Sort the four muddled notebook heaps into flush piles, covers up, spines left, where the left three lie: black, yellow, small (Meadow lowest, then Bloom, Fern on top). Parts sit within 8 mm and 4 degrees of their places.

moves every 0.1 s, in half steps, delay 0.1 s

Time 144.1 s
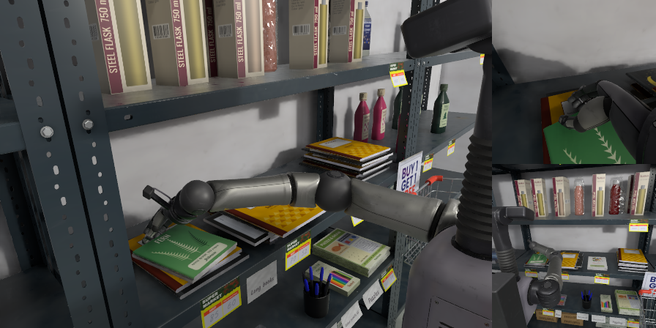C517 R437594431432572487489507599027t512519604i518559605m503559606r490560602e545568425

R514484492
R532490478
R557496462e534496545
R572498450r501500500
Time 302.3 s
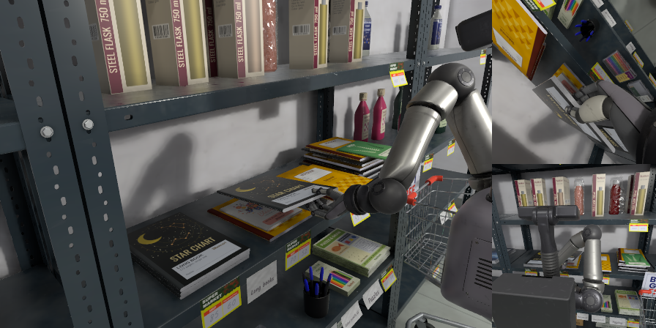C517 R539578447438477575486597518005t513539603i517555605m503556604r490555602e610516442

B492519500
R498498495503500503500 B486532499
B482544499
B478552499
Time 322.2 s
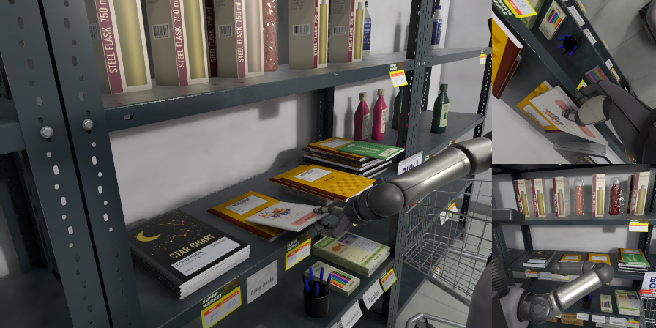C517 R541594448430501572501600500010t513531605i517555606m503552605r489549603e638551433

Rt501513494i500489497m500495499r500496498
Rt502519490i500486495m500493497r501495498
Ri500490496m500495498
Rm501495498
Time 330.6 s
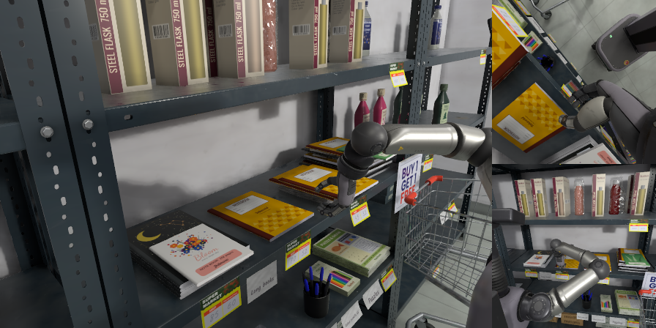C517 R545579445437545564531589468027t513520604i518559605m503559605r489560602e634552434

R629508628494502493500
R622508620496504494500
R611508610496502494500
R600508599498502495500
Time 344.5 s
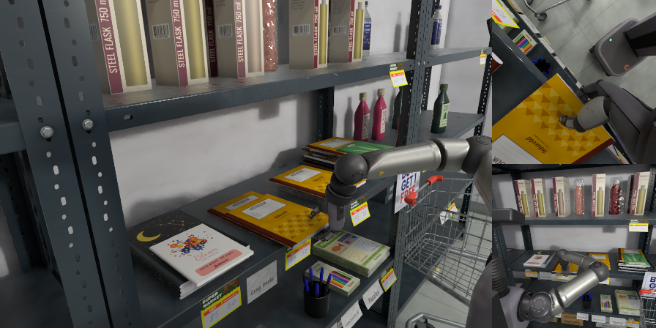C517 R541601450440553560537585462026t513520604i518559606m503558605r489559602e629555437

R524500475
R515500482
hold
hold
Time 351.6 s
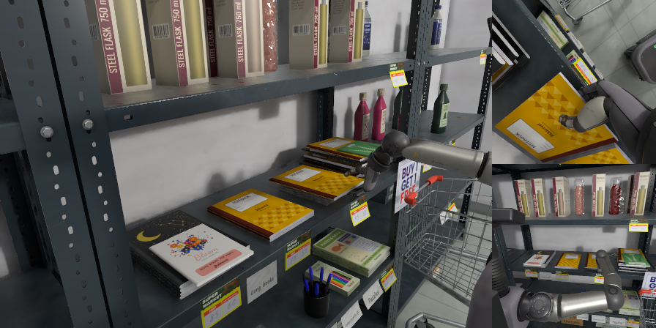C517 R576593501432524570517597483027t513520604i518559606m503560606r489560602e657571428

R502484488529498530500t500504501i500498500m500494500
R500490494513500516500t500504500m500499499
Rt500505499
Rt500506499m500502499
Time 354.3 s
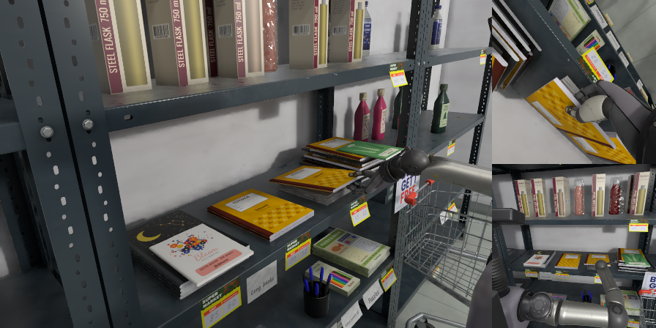C517 R577588499430492571495600505004t512540602i515555605m503556604r490556601e665579422

R501460496511500511500
R501444496515500516500
R502438494517500517500
R501452496514500514500
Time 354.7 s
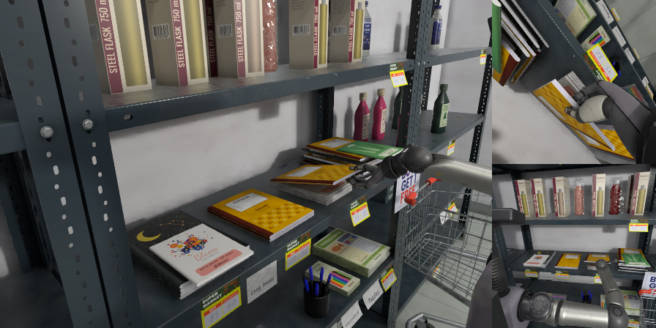C517 R577582499431484570489599511005t512538603i515555605m504556604r490555601e666580421

hold
R499490497t506529481m500492498r499498500
hold
R499496497501500503500
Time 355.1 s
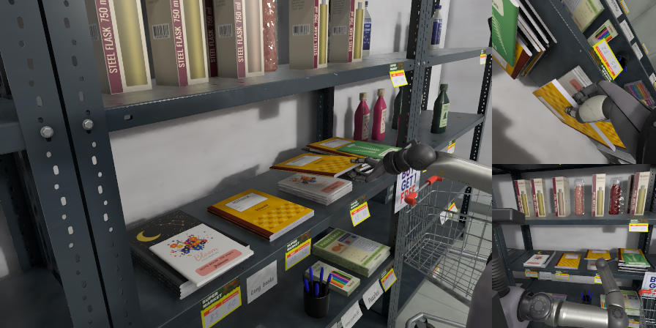C517 R577577499432478570485598516005t512538603i515555605m504556604r490555601e666581420

R493496495
R468498482r500497499
R437498462
R411498441
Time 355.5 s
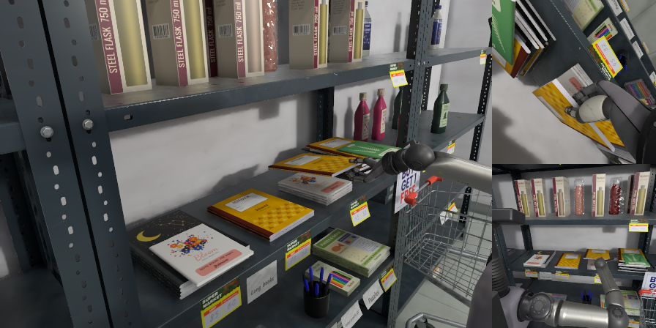C517 R576577498432478570485598516004t512538603i515555605m503556604r489555601e666580421

R400498426501498503500
R405498417
R416498411
R426498406
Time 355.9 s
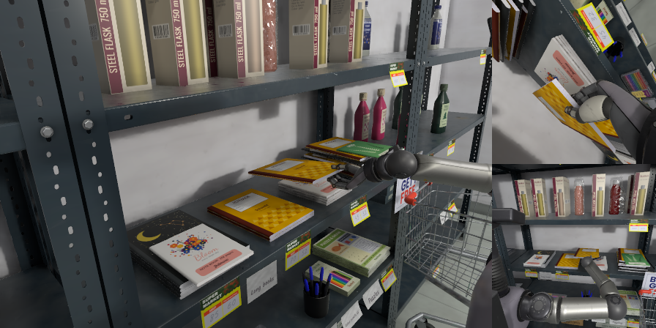C517 R558577486431478569484597516004t512538603i515555605m503556604r489555601e660574426

R431496399
R437496384
R442496369
R454496372
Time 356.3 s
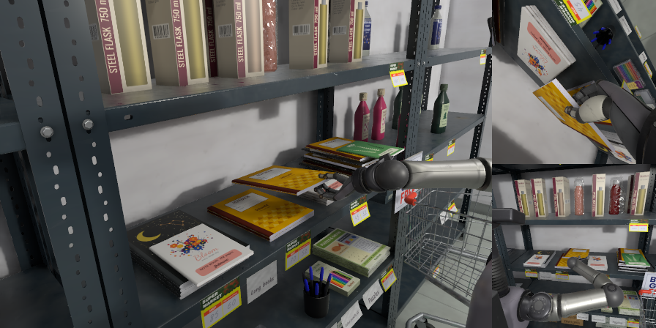C517 R547577468431478569484597516004t512538603i515555605m503556604r489555601e653568431

R465502389500498500500e446468518
R479524430495498496500e461486513
R489552466489500489500e472500511
R495570492486500486500
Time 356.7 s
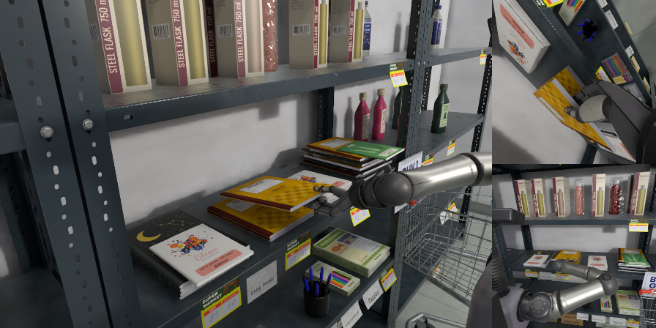C517 R541580451430480569486598514004t513538603i515555605m503556604r489555601e644562434

R496574499486500486500t504529481
R498552499491500490500
R500526500494500493500t503522487i501483494m500494498r500498500
Rt501508497i501495499m500498500r500499500
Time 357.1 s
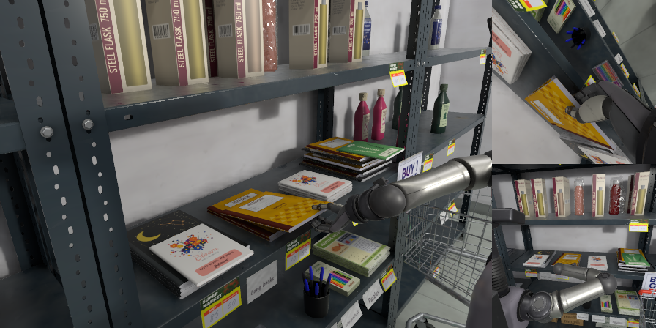C517 R540591451430491570493600507004t512539603i515555605m503555604r489555601e641563436

Rt501499500i500501500m500501500r500501500
Rt501497500i500502500m500502500r500502500
Rt500496500i499503500m500504500r500503500
R499498497t500496500i499504500m500504500r500504500
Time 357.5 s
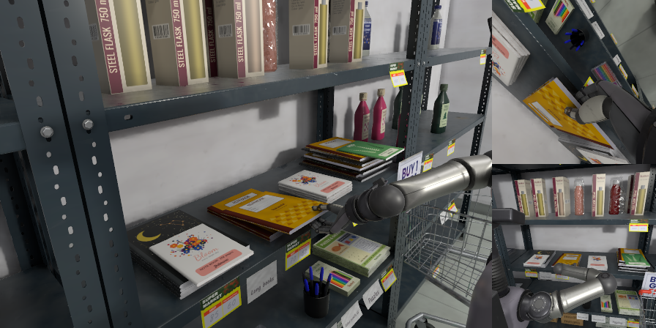C517 R540592451429492570494600506009t512536603i515557605m503558605r489557602e641563436

Rt500486501i501507500m500507500r500506500
Rt500486501i501507500r501506500
Ri502506500m501505500r501505500
Rt500494501i502503500r501503500
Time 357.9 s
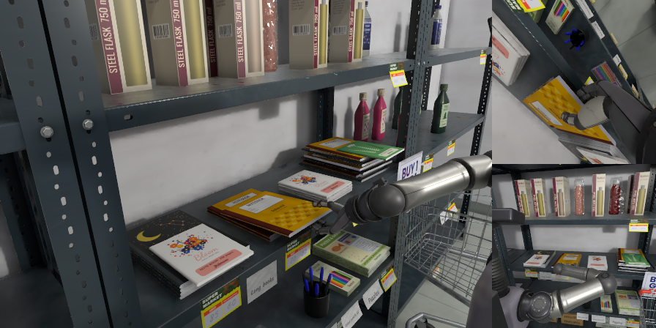C517 R540592451429492570494600506029t512524604i516565605m503565605r489564602e641563436

Ri502499500
hold
Ri500497500
Rm500499501r500499500
Ri500497500r500498500
Ri500497500m500498500
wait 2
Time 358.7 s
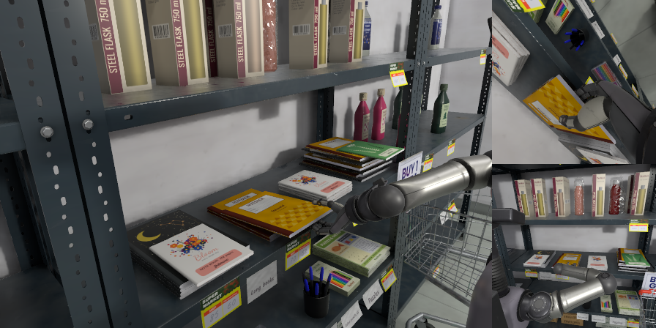C517 R540592451429492570494600506033t512520605i518565605m504566606r490565602e641563436

Ri500498500
hold
Ri500498500
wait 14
Ri500498499
hold
hold
hold
Ri499498500
hold
hold
Ri500498500
hold
hold
hold
Ri501498500
hold
hold
hold
hold
hold
R498500499
R498504499492500493500
R497508501483500483500
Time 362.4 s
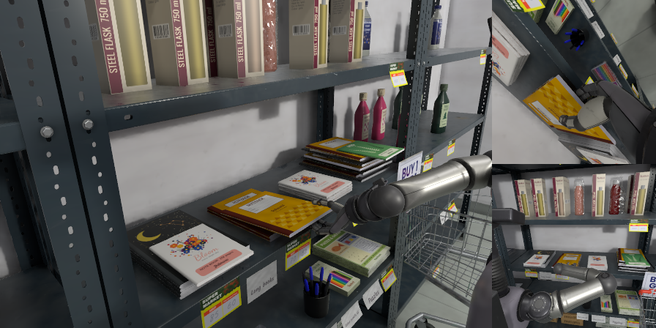C517 R540592451429492570494600505033t512520605i518564605m504566605r490565602e641563436

R494510504470500467500i499498501
R491514507460500457500
R489516507452500450500i499499500
R487516506451500449500
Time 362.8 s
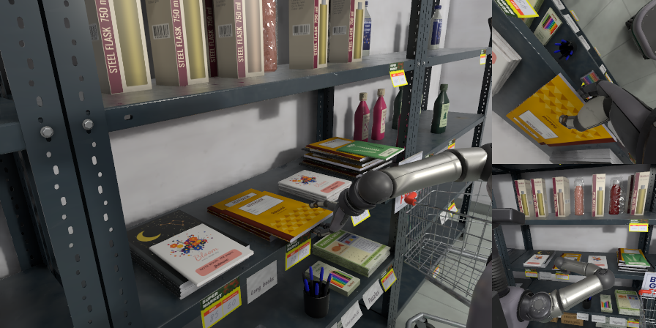C517 R540595452431519570514598487032t512520605i517564606m504565605r490565602e637559436

R490514505456500458500
R493512502467500468500m500498500r500498500
R501508496481500482500i501499500m500496500r500496500
R509502486491500490500i501497500m500494500r500495500
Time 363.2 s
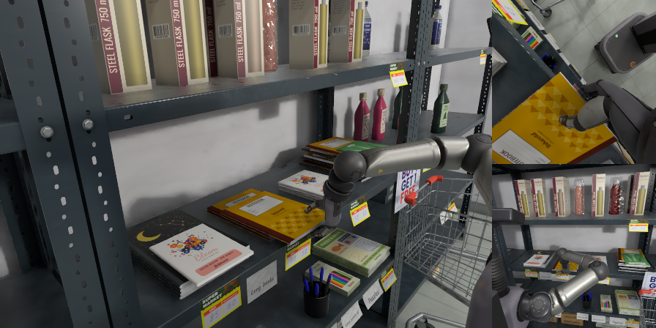C517 R538599453438548562534588466032t512520605i517563605m504565605r490564602e628554437

R519500477
R526498471i500497500
R528500472
R524500475
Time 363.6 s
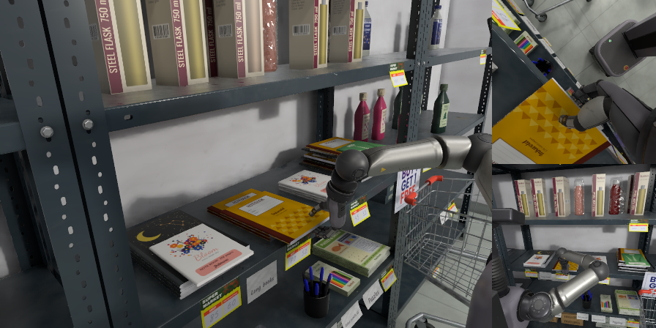C517 R542599450440553560538585462027t512520605i518560605m504559605r490560602e629554436

R515498482
hold
R501498496
hold
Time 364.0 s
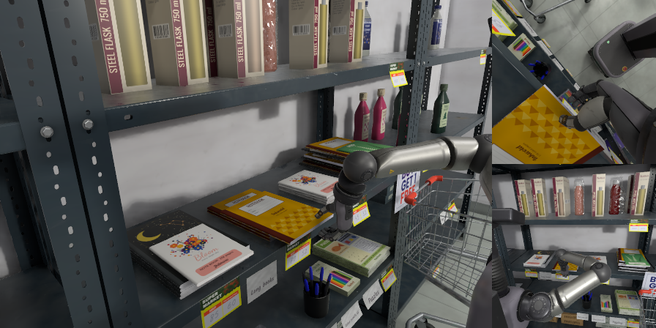C517 R544599447440553560538585462026t512520605i518559605m504559605r490560602e632554436

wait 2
R494490476493486491500
R485482456484470481500
R464474454478458473500
R444474473479458471500e421478500
R438482500486470480500
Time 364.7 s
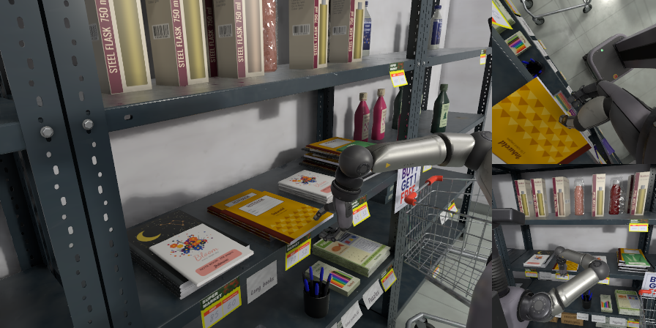C517 R542597442438563547550578462026t512520605i518559605m504559605r490560602e628552436

R445490520493484489500
R452496536
R455498541
R455500541
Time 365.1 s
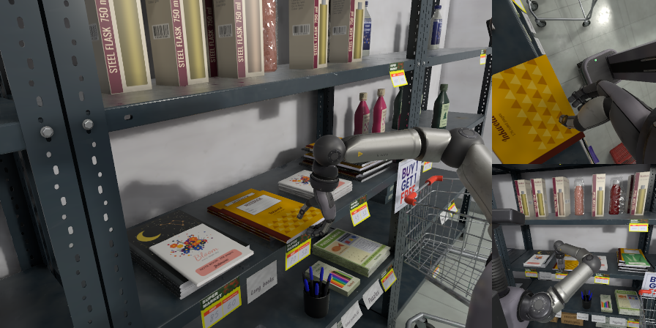C517 R533595442439571535562570465027t512520605i518559606m504559605r490560602e616550436

R458500538
R467498530
R477498521
R487498512
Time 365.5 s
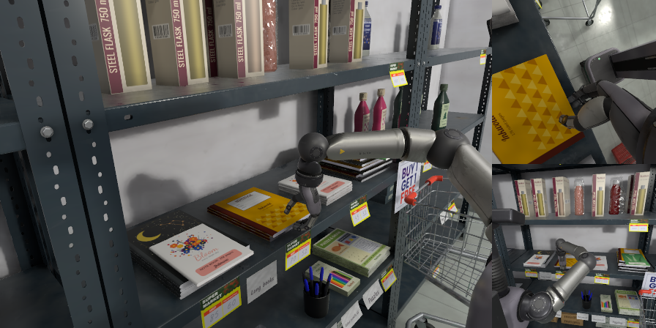C517 R525595450439571535562570465027t512520605i518560606m504559605r490560602e609550436

R495498502
R505492493
R512484485503502503500i500499499
R524462475512514519500
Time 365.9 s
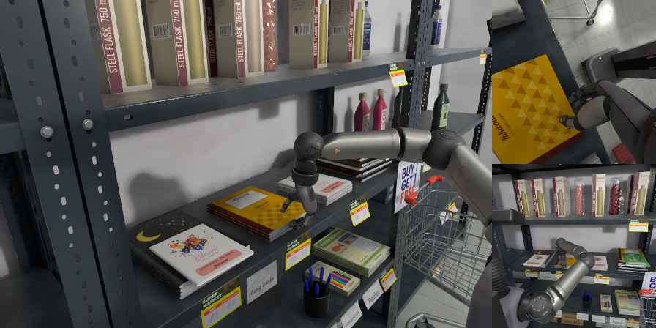C517 R524595452439571535562570465027t512520605i518560606m504559605r490560602e607550435

R532444465525528537500
R538432461536538552500i500501501
R534432459542542554500
R521452472531530542500
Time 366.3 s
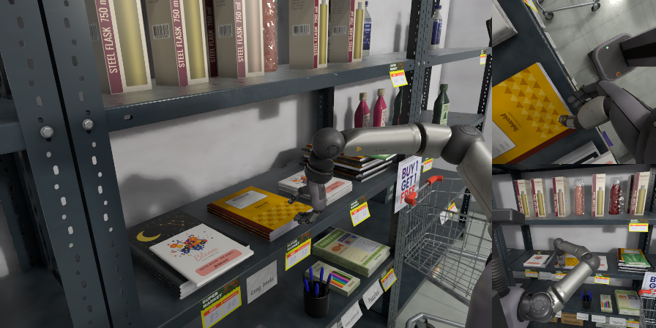C517 R529587448434555551544584468026t512520605i518559605m504559605r490560602e618547435

R508474484
hold
hold
hold
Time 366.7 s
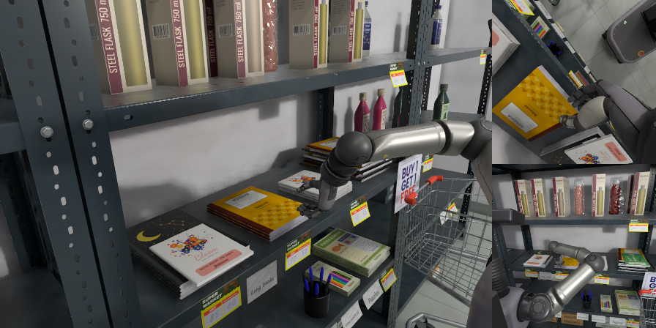C517 R531580445433534566524594476027t512520605i518560606m504559605r490560602e624545433

hold
hold
hold
R501500498
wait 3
R474502471499502497500e466492500
R449504442496502494500
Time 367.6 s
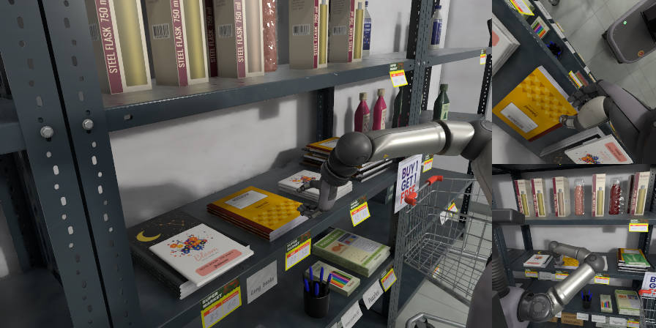C517 R532580445433534566524594476027t512520605i518560606m504559605r490560602e625545433

R417506407491502490500
R400506386490502488500
R388506371488502487500
R384508365488502487500
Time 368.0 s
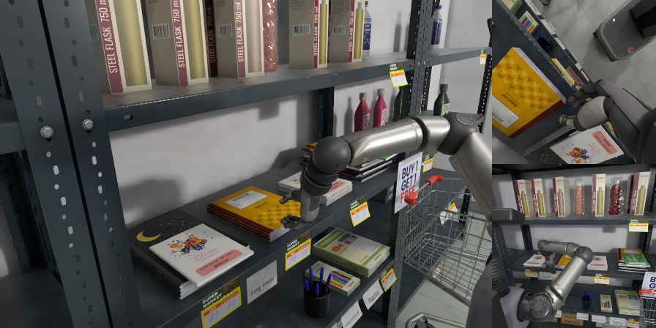C517 R518582430436541565529591471027t512520605i518560606m504559605r490560602e609540431

R386510370487502489500
R397514380489502489500
R420516406490500492500
R444516432493500495500
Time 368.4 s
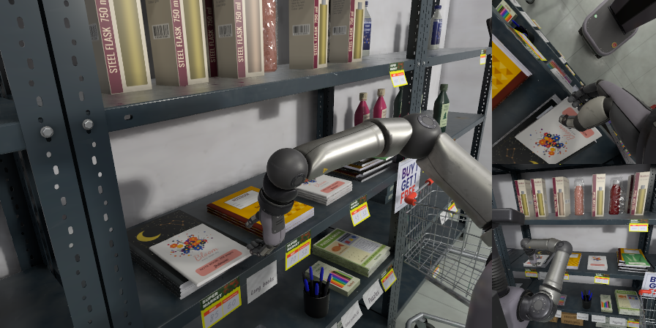C517 R500583411440550563534587464027t512520605i518560606m504559605r490560602e583537419

R469510463
R487504482498500499500
hold
hold
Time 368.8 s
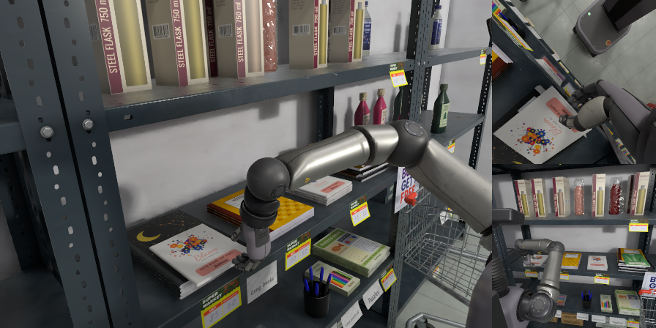C517 R493586402442553562537585461027t512520605i518560606m504559605r490560602e574539413

hold
R500518500
R500536500
R499550502
R499550502
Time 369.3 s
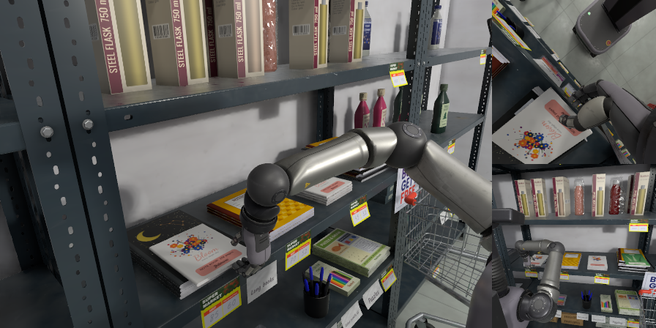C517 R493590402442553562537585461027t512520605i518560606m504559605r490560602e574540413

R500536500
hold
hold
R501500498
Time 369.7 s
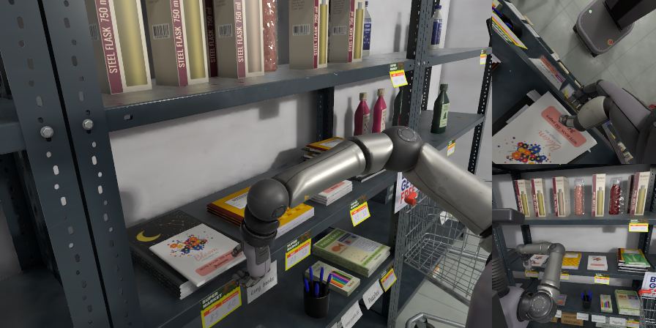C517 R493595402442553562537585461027t512520605i518560606m504559605r490560602e573542414

hold
R498500499
R491500507
R484500515
R476498525
R472498530
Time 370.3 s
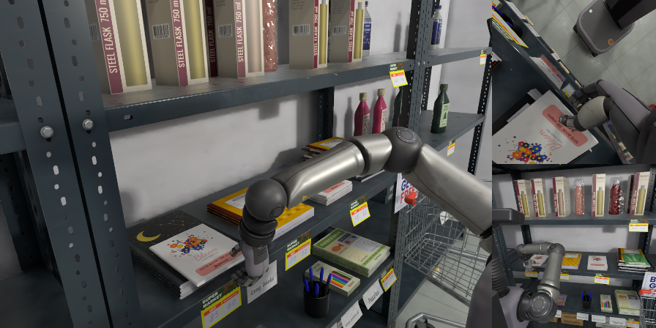C517 R491595404442553562537585461027t512520605i518560606m504559605r490560602e572542414

R473498526
R480498520503500503500
R491494507512500513500
R500486500525500524500
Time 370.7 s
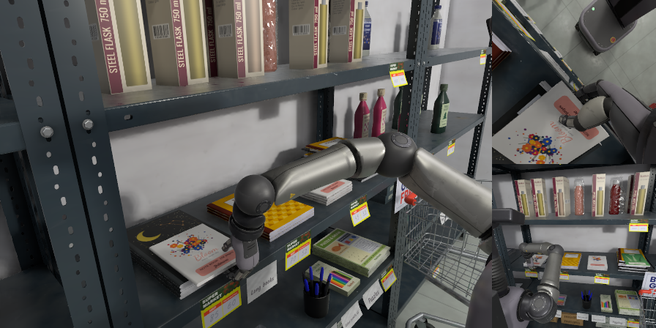C517 R487595408442553562537585461027t512520605i518560606m504559605r490560602e570545413

R507476492541500539500e524464494
R511470487552500549500
R512472485550498549500
R509476488542498541500t500505500i500494500m500496500r500496500
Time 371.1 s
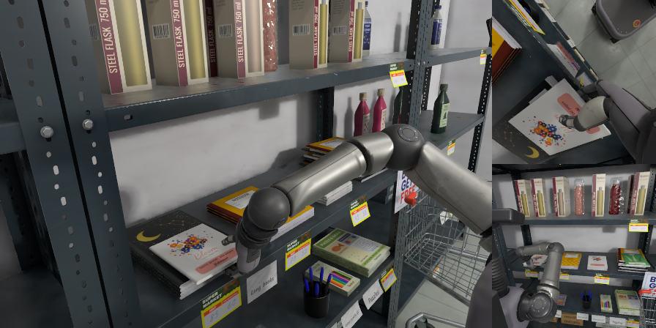C517 R487592409434527570519596480027t512520605i518560606m504559605r490560602e573540412

R505484491524498526500t500506500i500493500m499500500
R501492496512500513500i500493500r500496500
Rt500505500i500500499r500496500
Rt500505500r500496500
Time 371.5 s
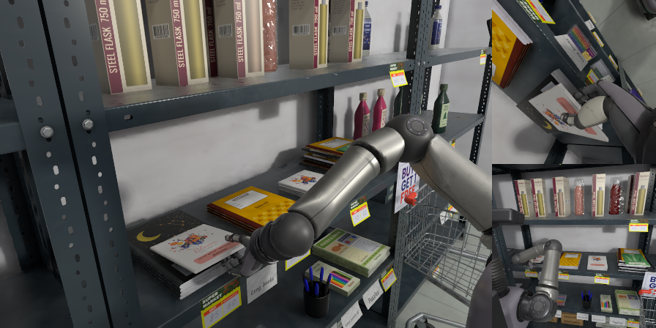C517 R488588407431501572501600499019t512525605i518555606m503558605r490556602e574535409

Rt500505500r500496500
Rt500505500r500501500
Rt500505500r500501500
Rt500505500
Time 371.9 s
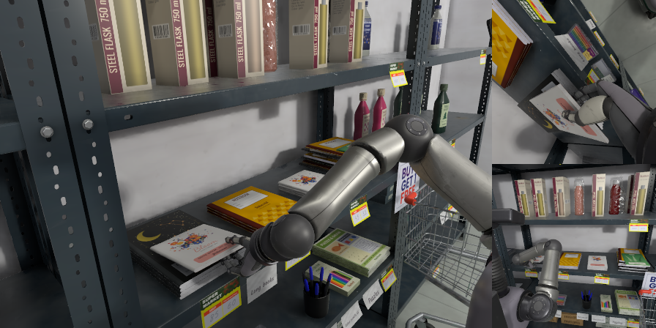C517 R488588407431500573500600500015t512530605i518556605m503559605r490553602e574535409

Rm501499500
Rt501506497i500496499m501497499r500499500
Rt502514494i500491498m500494499r500498499
Rt502520490i499487496m500492498r500497499
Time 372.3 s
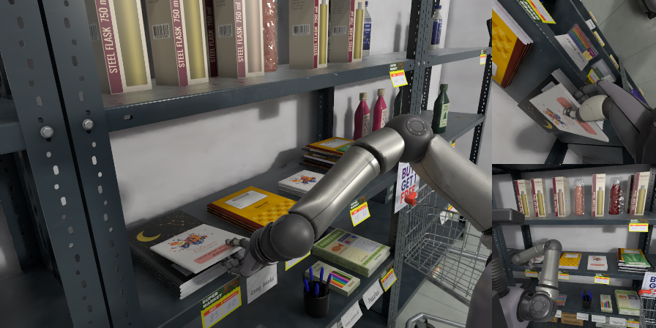C517 R488588407431501573500600500009t513536604i518556605m504558605r490555602e574535409

Rt502518491i499487496r500496499
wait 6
R501494498
R503482497508500507500
R503468497516500515500
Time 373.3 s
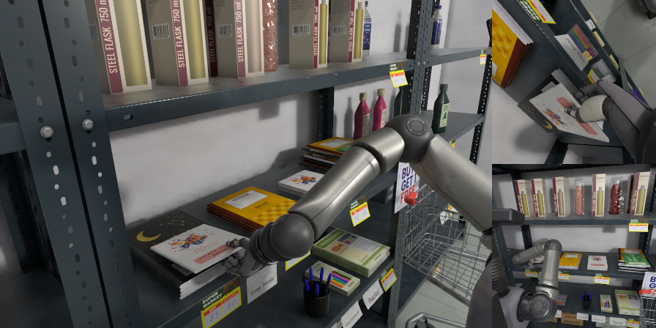C517 R488588407431501573501600500003t513539603i517554605m503555605r489554602e574535409

R504458495522500521500
R504456495521500523500
R502466494517500517500
R501482496509500510500
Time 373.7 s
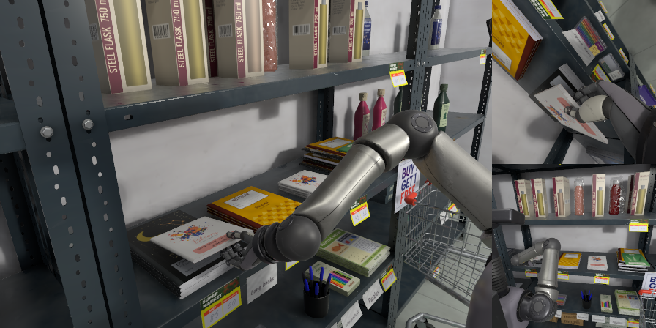C517 R488581407432487572491599510004t513538603i517554605m503554604r489554602e575532406

hold
hold
hold
R517498523
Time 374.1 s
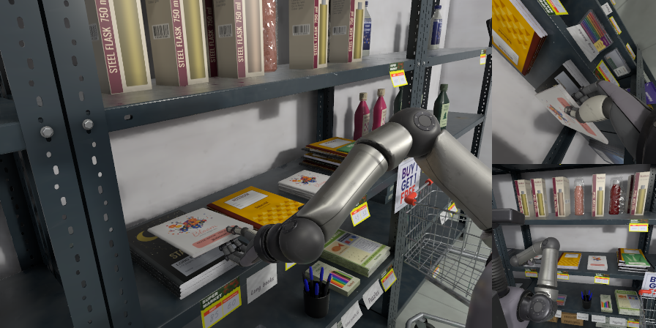C517 R489579406432481571487598514004t513538603i517554605m503554604r489554602e575531405

R534498547
R553498575
R562498592
R572498604
